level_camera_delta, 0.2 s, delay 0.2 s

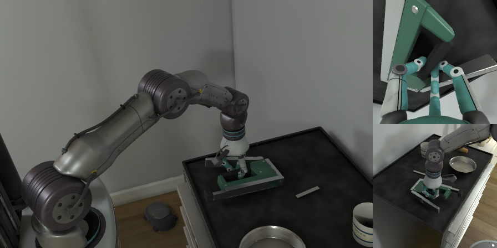R 52 804 898, 0 100 0, -40 0 92, 8, tips 0 -23 123, 4 2 122, -4 3 120. Camera 837, -6 57 82, 99 11 0

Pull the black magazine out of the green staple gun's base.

R506498503500530500513t500532480i478479476m518484482
